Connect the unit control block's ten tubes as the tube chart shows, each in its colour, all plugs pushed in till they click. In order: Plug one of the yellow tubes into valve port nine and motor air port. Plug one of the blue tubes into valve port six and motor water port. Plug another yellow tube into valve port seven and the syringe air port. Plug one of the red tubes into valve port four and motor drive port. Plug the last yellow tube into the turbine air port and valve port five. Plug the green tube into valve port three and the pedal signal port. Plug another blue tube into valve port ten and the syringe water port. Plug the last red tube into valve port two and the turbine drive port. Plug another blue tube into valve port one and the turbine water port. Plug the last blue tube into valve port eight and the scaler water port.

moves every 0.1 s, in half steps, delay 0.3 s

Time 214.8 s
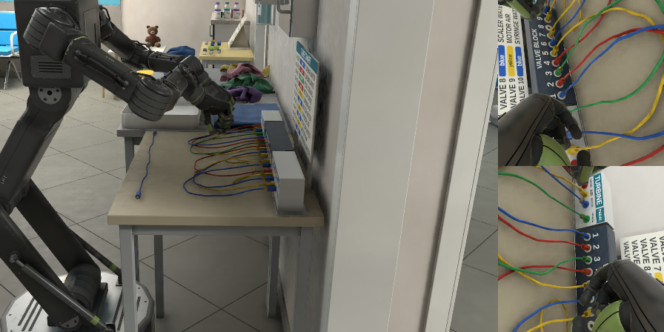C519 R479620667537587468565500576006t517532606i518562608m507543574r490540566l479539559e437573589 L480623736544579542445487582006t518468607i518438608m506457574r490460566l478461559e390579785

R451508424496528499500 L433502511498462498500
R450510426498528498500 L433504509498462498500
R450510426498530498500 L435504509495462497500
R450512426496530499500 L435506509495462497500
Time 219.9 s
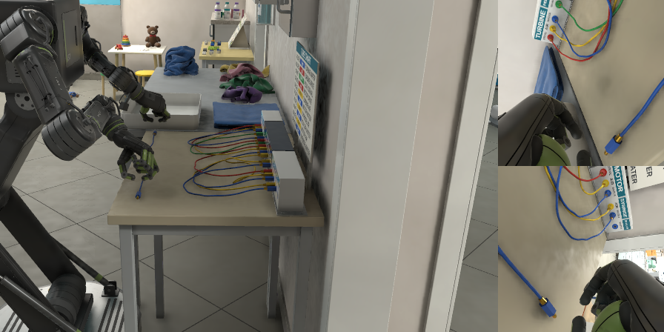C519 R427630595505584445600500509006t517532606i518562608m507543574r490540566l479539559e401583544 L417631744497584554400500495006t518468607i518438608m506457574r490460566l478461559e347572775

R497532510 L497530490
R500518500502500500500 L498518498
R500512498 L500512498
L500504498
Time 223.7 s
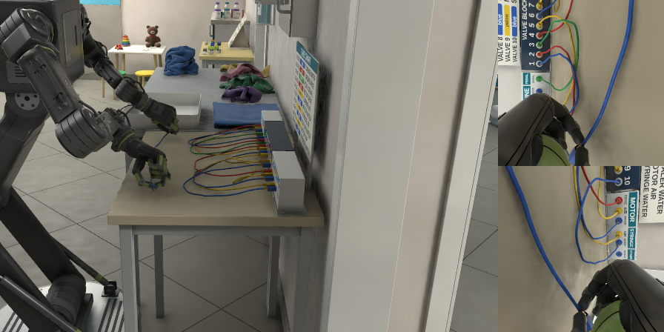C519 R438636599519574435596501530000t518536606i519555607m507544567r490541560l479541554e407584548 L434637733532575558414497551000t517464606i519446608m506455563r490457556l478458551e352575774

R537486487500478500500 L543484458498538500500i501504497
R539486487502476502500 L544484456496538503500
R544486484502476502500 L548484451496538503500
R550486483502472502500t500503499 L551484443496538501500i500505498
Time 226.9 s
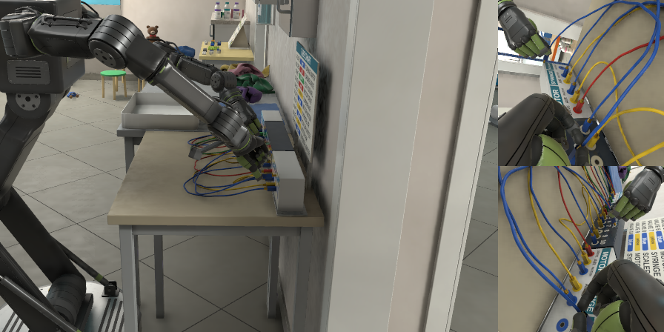C519 R506624584554584503495500600000t518536607i519554608m507544567r490542560l478540554e427533550 L505623655554584502496500600000t517464607i519446608m506456567r490459560l479459554e425569728

R500526502499498506500e506542517 L500524502501502504500
R496508503e504516512
L496498503
hold
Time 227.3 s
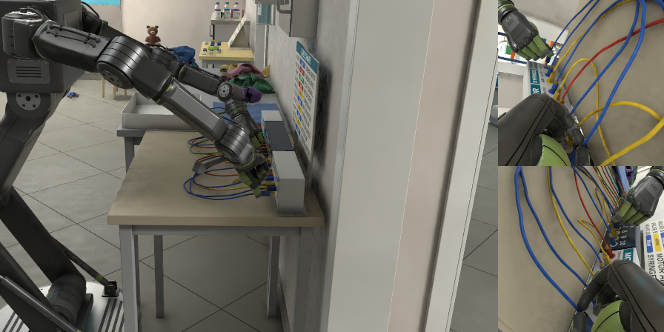C519 R506636585546588504492500600000t518536607i519554608m507544567r490542560l478540554e429545554 L507633655549587500500500600000t517464607i519446608m506456567r490459560l479459554e425573722

hold
hold
hold
L496496503
R496496503
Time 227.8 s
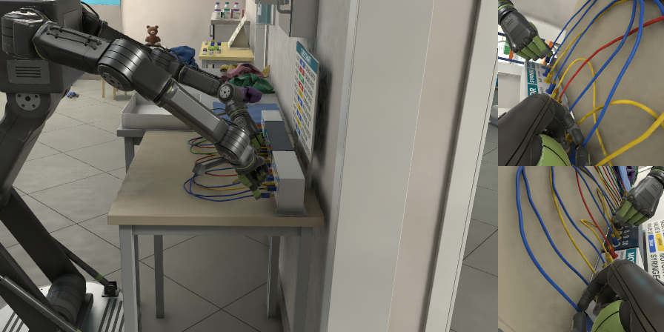C519 R506636585546589504492500600000t518536607i519554608m507544567r490542560l478540554e430546554 L507634655548587500500500600000t517464607i519446608m506456567r490459560l479459554e425573721

hold
hold
R502496500500502498500 L502498502499500496500
R506496499501502496500 L506500501499498496500
R506498501e499518504 L506500501500498498500
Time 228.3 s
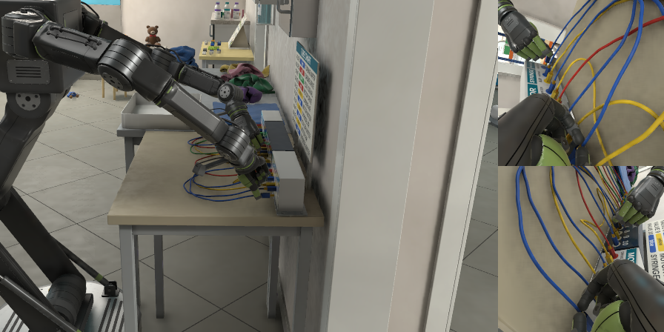C519 R506636585546589504492500600000t518536607i519554608m507544567r490542560l478540554e430546554 L507633656548587500500500600000t517464607i519446608m506456567r490459560l479459554e425573721

R506498501500500498500e501520506 L506498501
R506498501e503516510 L508496503
R506496503e506514511 L508496503
R509496505e504516514 L508498503
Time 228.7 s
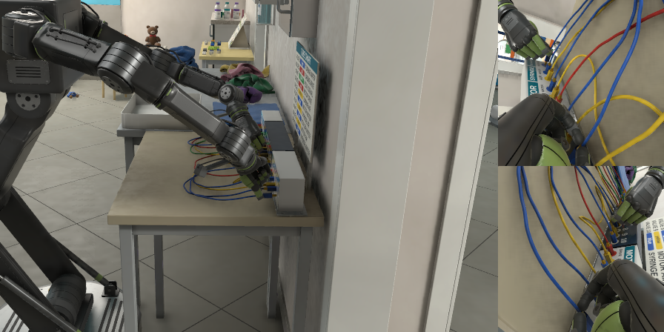C519 R508636585548588504493500600000t518536607i519554608m507544567r490542560l478540554e430548554 L508634656550587500499500600000t518464607i519446608m506456567r490459560l479459554e425574720

R510496503 L513496504
R508496503t499504498r500499501 Lt500496498i501504498
Lt499495498m500500499r500499499
Rt499505498i501496498r500500499 L505498503m500500498r500499498l500500499
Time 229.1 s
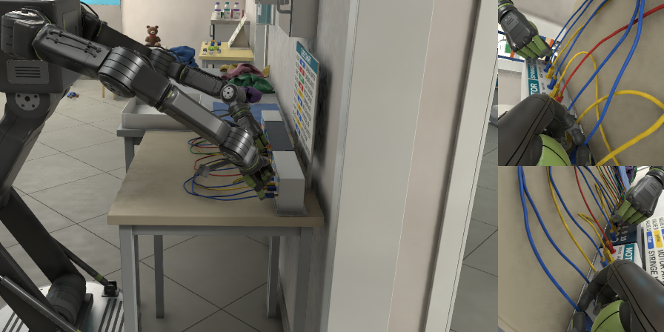C519 R509636585548588504492500600000t519536607i519554608m507544567r490542560l478540554e430550556 L510634656550587500499500600000t519464607i519446608m506456567r490459560l479459554e426573717

Rm500500499l500501499 Lt499494497i501505497m500500497l500499498
R504494501500500498500t499507497i501494497m500500498r500501498l500501498 L505498503500498498500t499493497i501506497r500499498
R514494500501502490500t499509495i501492495m500500497r500501498 L515498506501496492500t499491496i501508496m500499498r500499498
R528494498502504482500r499501498l500501498 L527496508500496484500l500500499
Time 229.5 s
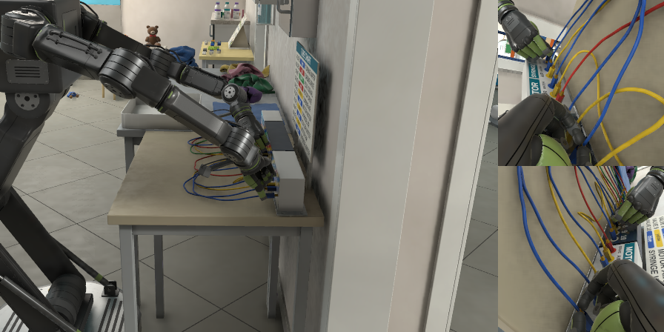C519 R510636585548588503493500600000t519536607i519554608m507544567r490541560l478540554e430551557 L510634656550587500499500600000t519464607i519446608m506456566r490458559l478459553e426573716

R534494495502506482500m500501498r499501498 L536496511500496484500t499491495m500499499
R540494495500506486500 L540498513500494488500m500500499r500500499
R540494495499504490500 L540500515
R530498496 L536500515
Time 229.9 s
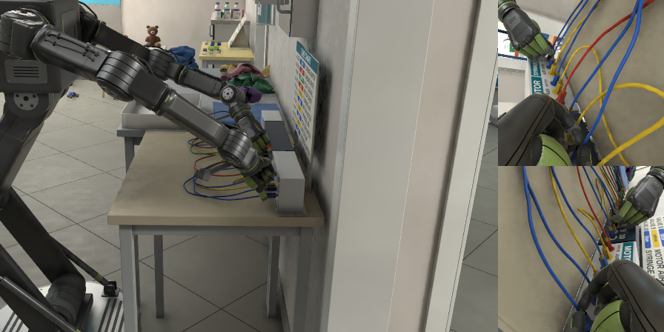C519 R511637585554584504493500600000t520536606i519555607m507544564r490543557l478542552e430553556 L512633655555583501498501600000t520464607i519446607m506455564r490457557l478458552e426574716

R514500498 L519500509
R496500499 L501500506
R488498500 L490500503
R484496502 L486500502
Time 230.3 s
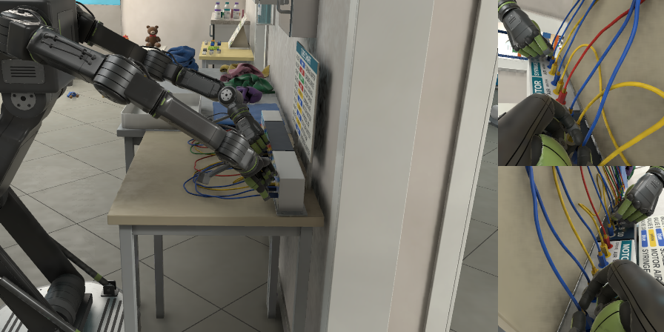C519 R512636585558581503494500600000t520536606i519555606m507545563r490543556l478542551e429555557 L512633655558581501497501600000t520465606i519447607m506455563r490457556l478458551e425575714

R486494504m500500499r500500499 Le501494510
Rt501506498i501494497 L488498502
L490498501
Rt501508497i501493496 Lt501490495
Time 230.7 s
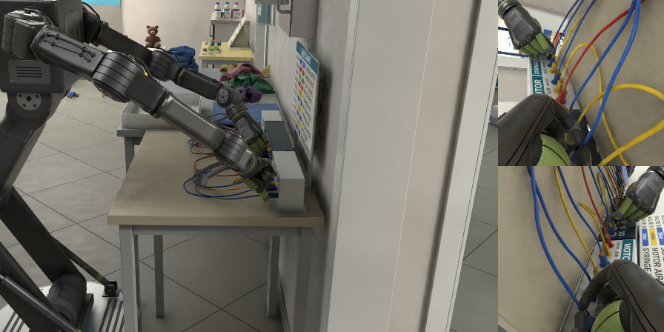C519 R512636585559581503495500600000t517537606i519554608m507545563r490543556l478542551e427552551 L512633655559581502495501600000t519465607i519446608m506455563r490457556l478458551e425575720

R496496503t502509496i502492495 B500500500
Li502508495
hold
R494496503
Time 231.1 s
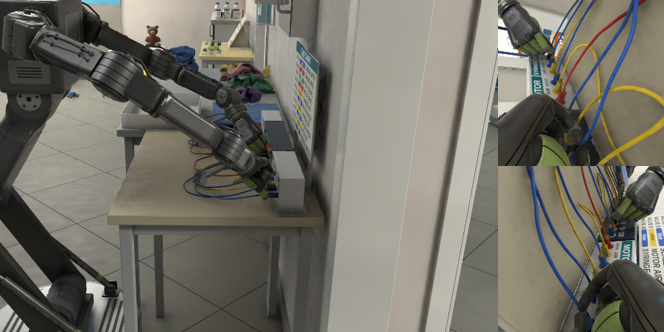C519 R511636585559581503495500600000t517537607i519554608m507545562r490543556l478542551e427551550 L511634656559581503495500600000t517464607i519446608m506455563r490457556l478458551e425574721

R496496503
hold
hold
hold
Ri500492495 Li500508495
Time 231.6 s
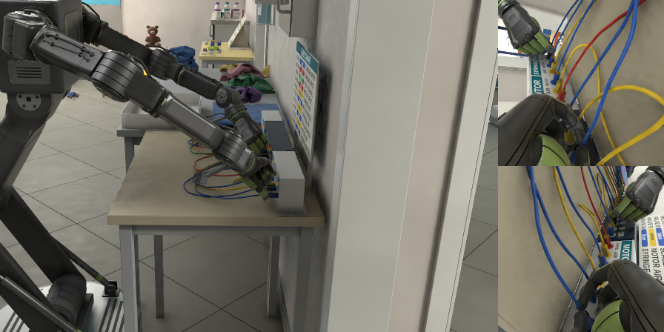C519 R512636585559581503495500600000t518538607i520554608m507545562r490543556l478542551e427551551 L511633656559581503495500600000t517464607i521447608m506455563r490457556l478458551e425574721

Rt501507496i500493496m499500501r500500501 Lt501492496i499506496m500500501
Rt500502498i499499498m499499505r500500503l501498503 Lt501497498i499501498m500501505r500502503l500501501
Rt500496500i499506499m500499509r500498508l501498506 Lt501503500i499494499m500500506r500501505l501502505
Rt500495501i499508499m500501508r500498505l501498507 Lt501505501i499492500m500501509r500502508l501502508
Rt501495501i499507500m500500507r500499503 Li498491500
Rt500497500r500500502 Lt500502499i498491501m500501504r500501504
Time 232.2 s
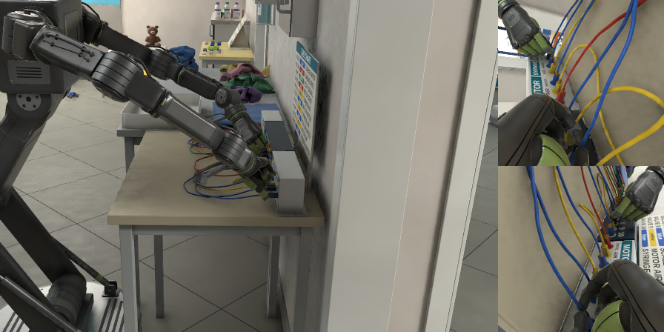C519 R512636585559581503495500600000t517537607i519554608m506545564r490543557l478541552e427552551 L511634656559581503495500600000t516464607i519447608m506456564r490458557l478459551e425574721

Rt500499499i500501500m500499501l500500501 Lm500500502r500500502
Rm500500501r500500502 Lt500500499i499496501
R494492501r500500502 L496494503
R486484500 L492486501
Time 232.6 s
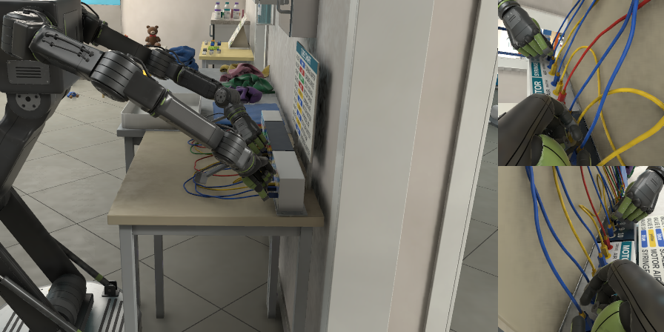C519 R511636585559581503495500600006t518532607i518562607m506544574r490541563l479539559e427552551 L511633656559581502495500600006t517468607i518438607m506457573r490460565l479461559e425574722

R480474499500502500500 L484472502i499499501
R474462500500504502500t500499500i499502500 L474462502500496502500t500501500
R464448503501508504500t499488501i498512500 L458448506499492504500t499510499i499491499
R450434507501510506500t499489501 L443434512499490506500t499512500i499491499
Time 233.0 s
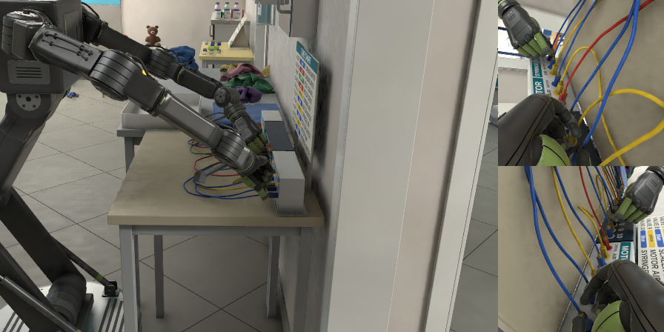C519 R510635585559581503495500600006t517532606i518562607m506544575r490541566l478539559e426550549 L510632655559581503495500600007t517468606i517435608m506457574r490460566l479461559e425574722

R439428510501510508500t499490501e465430462 L430432518499490508500
R433428511499512508500t500497499e461430465 L424436520499490508500
R431436513499512508500i500501500e460434471 L420444523499488506500
R425444514501512508500t500500499e461438477 L414454524499488508500
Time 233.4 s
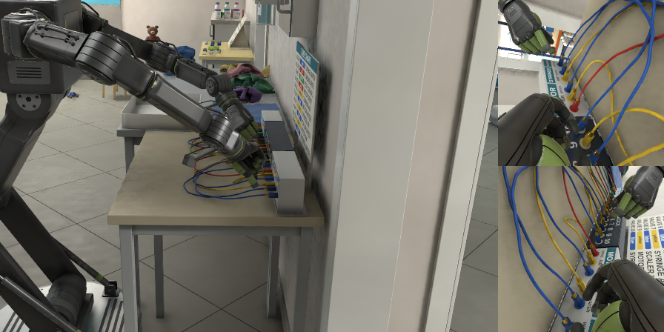C519 R503624585557582500500500600020t517523607i517572608m506544575r490541566l478539559e421538541 L502622657556582505490500600019t517476606i517428608m506457574r490460566l479461559e424569733

R431456513501510506500e463450481 L422464521499490508500
R443474510501506506500e467478480 L439480512499492506500
R464488505501504504500e477502483 L460492505
R486496500e491502493 L484496502500498502500
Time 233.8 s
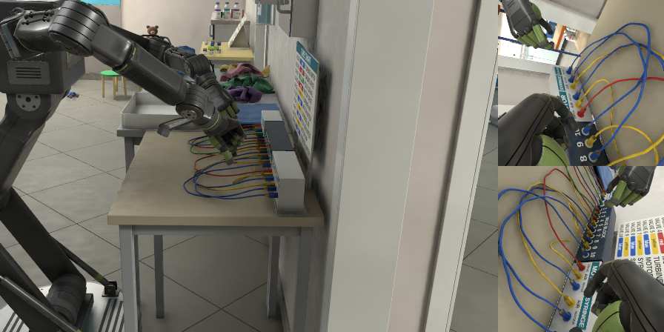C519 R488611588552585495509500600024t517520606i516574607m506544575r490541566l478539559e411523534 L485610661552585509482500598024t516480606i516425607m506457574r490460566l479461559e418567745

hold
hold
hold
hold
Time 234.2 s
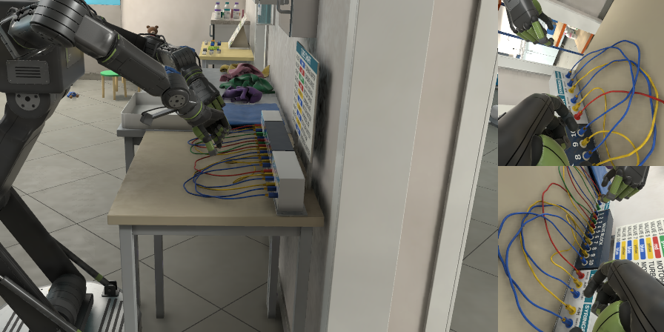C519 R479607588550586494513500599024t517520606i516574607m506544575r490541566l478539559e406521531 L476607663549586511478500598024t516480606i516425607m506457574r490460566l479461559e415567749

L496498501
R494496503
L496500501
hold
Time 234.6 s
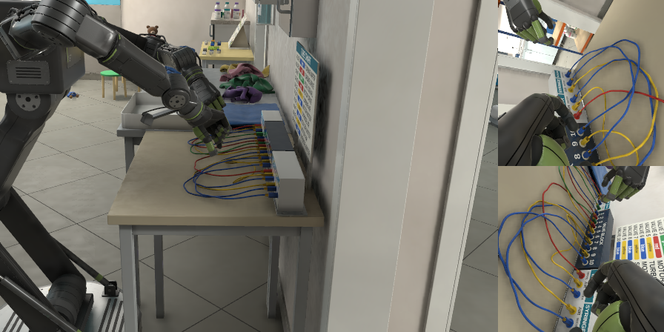C519 R480607588550586494513500599024t517520606i516574607m506544575r490541566l478539559e406520531 L476607663549586511478500598024t516480606i516425607m506457574r490460566l479461559e415567749

R498498502
hold
hold
hold
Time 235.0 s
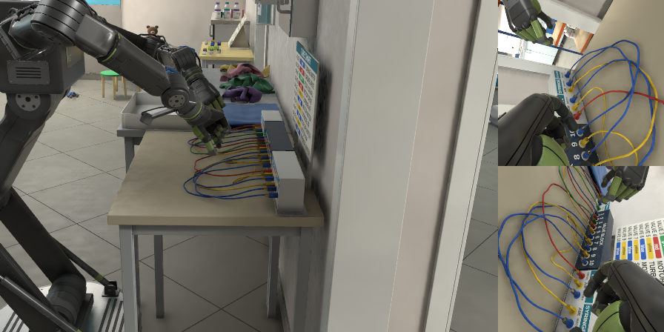C519 R479607589550586494513500599024t517520606i516574607m506544575r490541566l478539559e406520531 L476607663549586511478500598024t516480606i516425607m506457574r490460566l479461559e415567749

hold
hold
hold
hold
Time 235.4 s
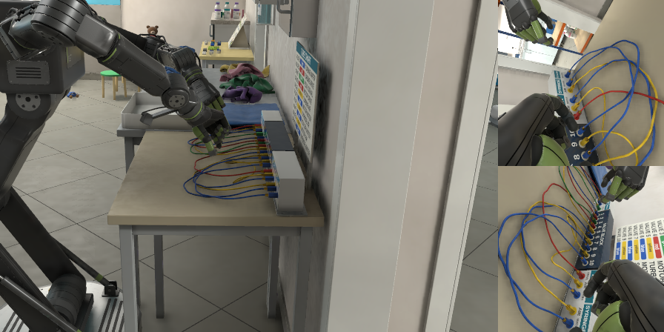C519 R479607589550586494513500599024t517520606i516574607m506544575r490541566l478539559e406520531 L476607663549586511478500598024t516480606i516425607m506457574r490460566l479461559e415567749

hold
hold
hold
hold
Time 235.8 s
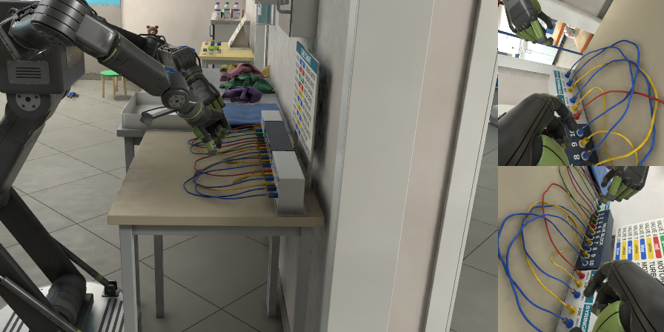C519 R479607589550586494513500599024t517520606i516574607m506544575r490541566l478539559e406520531 L476607663549586511478500598024t516480606i516425607m506457574r490460566l479461559e415567749

done
